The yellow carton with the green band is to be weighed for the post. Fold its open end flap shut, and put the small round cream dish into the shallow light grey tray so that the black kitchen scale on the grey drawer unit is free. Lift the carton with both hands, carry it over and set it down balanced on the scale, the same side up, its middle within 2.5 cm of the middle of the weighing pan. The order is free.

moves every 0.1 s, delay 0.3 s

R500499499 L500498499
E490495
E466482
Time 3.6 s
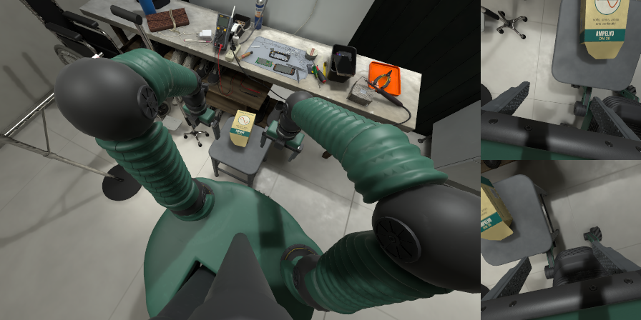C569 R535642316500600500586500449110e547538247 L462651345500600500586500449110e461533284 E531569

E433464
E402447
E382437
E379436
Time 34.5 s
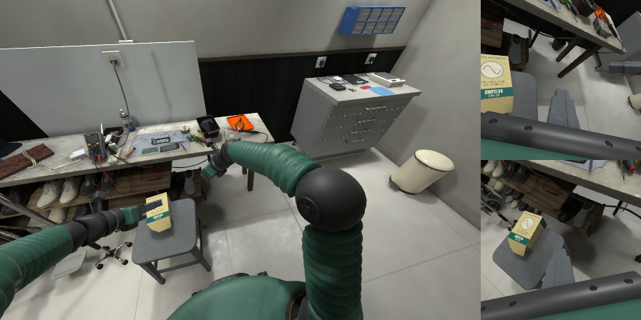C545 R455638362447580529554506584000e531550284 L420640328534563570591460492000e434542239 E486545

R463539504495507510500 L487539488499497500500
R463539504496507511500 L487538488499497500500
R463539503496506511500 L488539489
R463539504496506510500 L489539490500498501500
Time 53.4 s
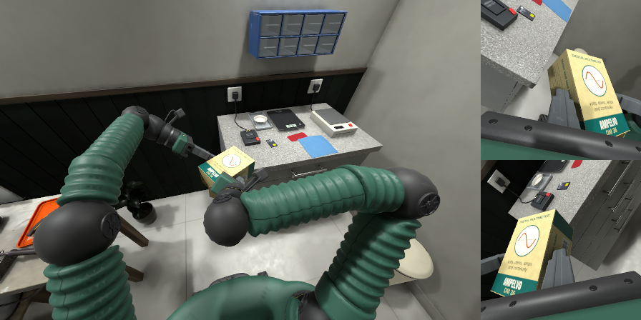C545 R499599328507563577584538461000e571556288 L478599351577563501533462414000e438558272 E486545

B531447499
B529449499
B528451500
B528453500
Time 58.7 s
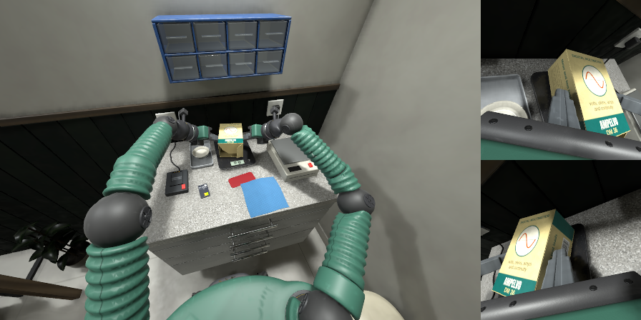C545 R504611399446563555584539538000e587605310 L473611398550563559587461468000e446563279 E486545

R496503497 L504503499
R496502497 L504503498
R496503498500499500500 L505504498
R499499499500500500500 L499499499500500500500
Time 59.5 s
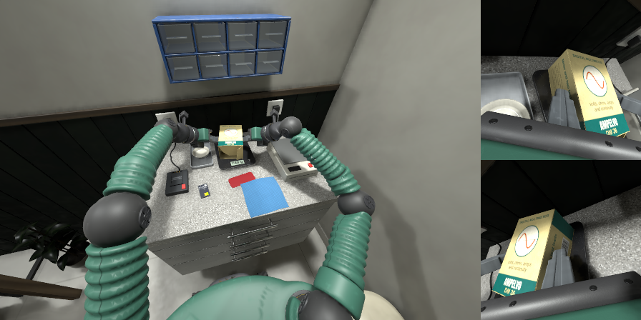C545 R504613400445563556584539538000e588606310 L473613398550563560587461469000e445564280 E486545

hold
R505497500500502500500 L495497499
R512495500500504500500 L489495498
R518489498500506500500 L482490495
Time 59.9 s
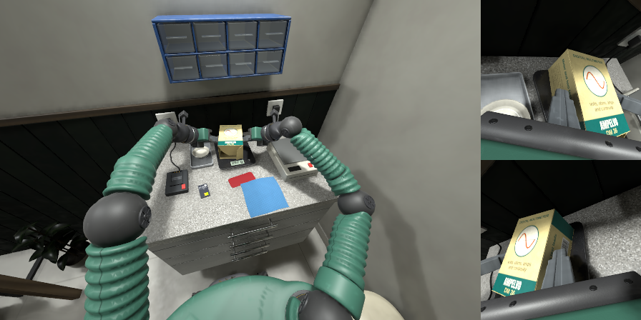C545 R504613400445563556584539538000e588606310 L473613398550563560587461468000e445564280 E486545

R519483493500508500500 L481483491
R517474485500509500500 L484474482
R514469475500509500540 L488469473500500500540
R511474463500508499540 L492473462500500500540
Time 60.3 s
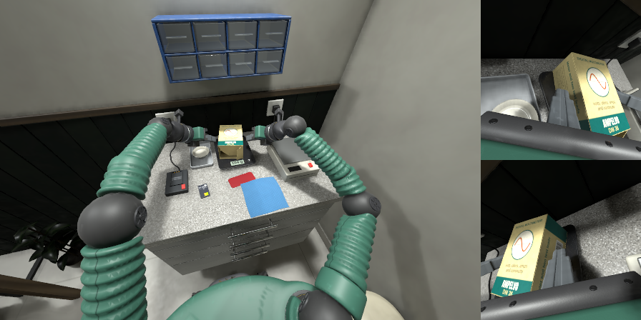C545 R511610399450563560587540531000e592603307 L467610397550563559587461468000e443562278 E486545

R508482455500506499540e517490481 L494482454500500500540
R507489454500504500540e517495481 L496489453500500500540
R506492458499503500540 L497492457499500500540
R504494469499502500540 L497494468499501500540
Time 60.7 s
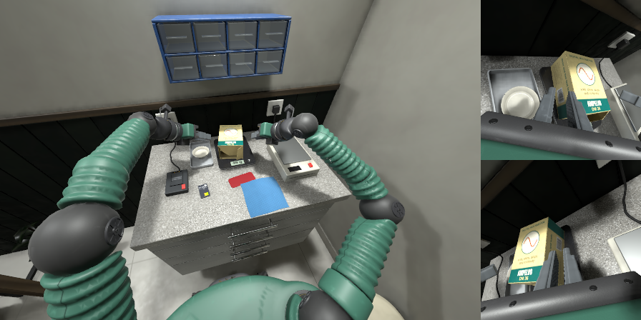C545 R516600385458562566590539520026e598596299 L463600383550563560587461468036e442551264 E486545

R502496480499501500538 L498496480499501500528
R500498490 L499498491
hold
L499499498500500500500
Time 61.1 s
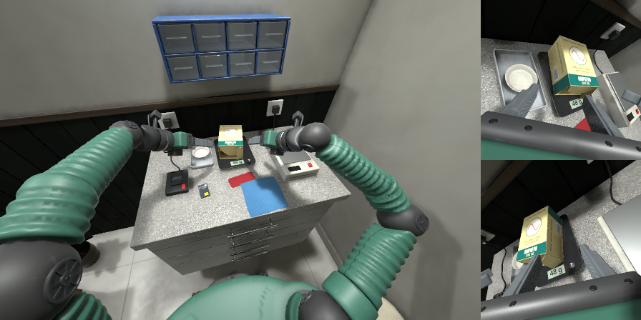C545 R518597372460562567590540517084e603595293 L462597369550563560587461468093e443545252 E486545

L499499499
hold
hold
hold
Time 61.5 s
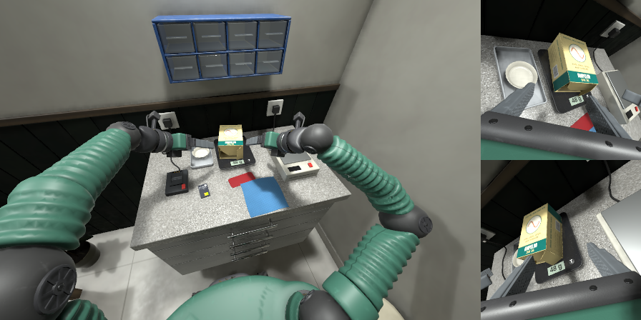C545 R518597371460563567590540517093e603594292 L462597368550563560587461468093e443544251 E486545

L499499498
R499498499 L498499498
hold
hold
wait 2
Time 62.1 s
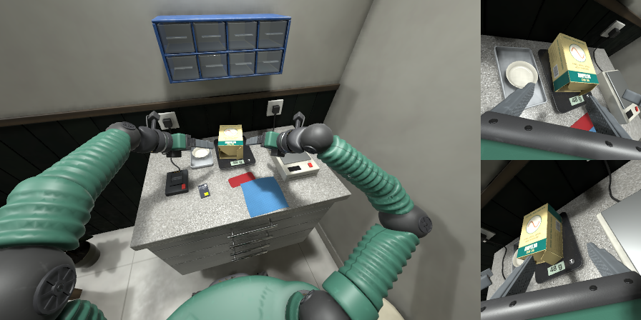C545 R518597371460563567590540517093e603594293 L462597368550563560587461468093e443544251 E486545

hold
hold
hold
hold
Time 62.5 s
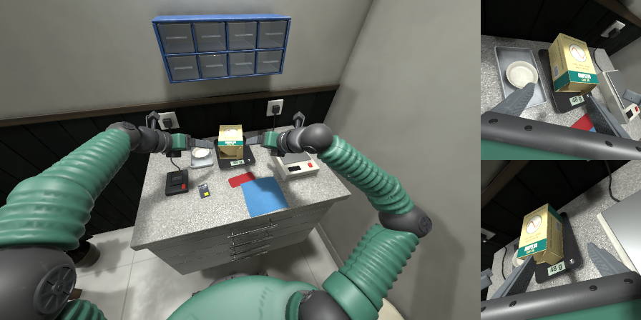C545 R518597371460563567590540517093e603594293 L462597368550563559587461468093e443544251 E486545

hold
hold
hold
hold
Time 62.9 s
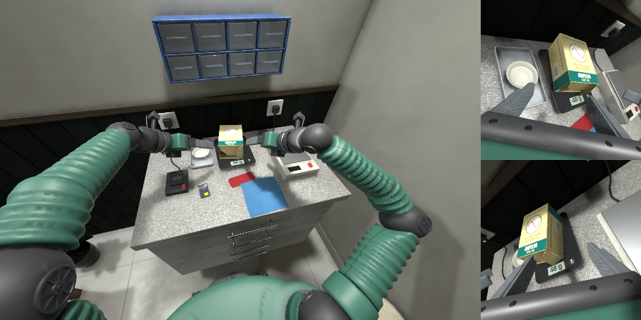C545 R518597371460563567590540517093e603594293 L462597368550563559587461468093e443544251 E486545

done
